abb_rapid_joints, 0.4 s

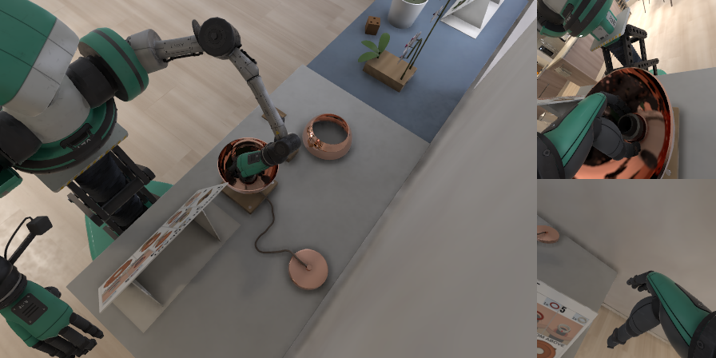R joints 118 66 -77 109 -97 89 -138, 501 -263 375, 1 1 -100, 100 0 1, 96, tips 15 -12 123, 21 106 124, 4 106 125, -13 107 122, -28 104 102. L joints -55 137 33 78 -29 85 47, 460 293 105, 0 0 -100, 77 64 0, 58, tips 15 -10 124, 24 -83 125, 7 -83 125, -10 -41 61, -22 -40 55. Torso joints 240. Base. Camera 790 -115 1100, -24 39 -89, 78 63 6
T_ROB_R: MoveAbsJ [117.8,66.1,-77.3,108.6,-97.1,89.3,-138.1], vmax, fine, tool0;
T_ROB_R: g_MoveTo 96.0;
T_ROB_R: Set_thumb [15.0,-12.0,123.1];
T_ROB_R: Set_index [21.1,105.6,124.2];
T_ROB_R: Set_middle [4.0,106.3,125.3];
T_ROB_R: Set_ring [-12.5,106.7,121.6];
T_ROB_R: Set_little [-28.1,104.4,102.2];
T_ROB_L: MoveAbsJ [-54.5,137.4,33.2,77.6,-28.5,84.9,47.0], vmax, fine, tool0;
T_ROB_L: g_MoveTo 57.9;
T_ROB_L: Set_thumb [15.4,-10.2,124.3];
T_ROB_L: Set_index [23.7,-83.2,125.4];
T_ROB_L: Set_middle [6.6,-83.0,125.5];
T_ROB_L: Set_ring [-9.7,-41.2,60.6];
T_ROB_L: Set_little [-21.8,-39.7,55.1];
Set_torso [240.5];
Set_base [0.0,0.0,0.0];

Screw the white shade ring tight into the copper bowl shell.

T_ROB_R: MoveAbsJ [117.9,66.1,-77.3,108.6,-97.1,89.3,-138.1], vmax, fine, tool0;
T_ROB_R: Set_thumb [14.9,-12.0,123.1];
T_ROB_L: MoveAbsJ [-39.6,121.9,22.7,95.0,-25.4,55.9,85.3], vmax, fine, tool0;
T_ROB_L: g_MoveTo 58.8;
T_ROB_L: Set_thumb [15.5,-9.8,124.3];
T_ROB_L: Set_index [23.8,-83.1,125.5];
T_ROB_L: Set_middle [6.6,-82.9,125.5];
T_ROB_L: Set_ring [-9.7,-40.4,64.7];
T_ROB_L: Set_little [-21.3,-38.8,59.1];
Set_base [0.0,0.1,0.0];
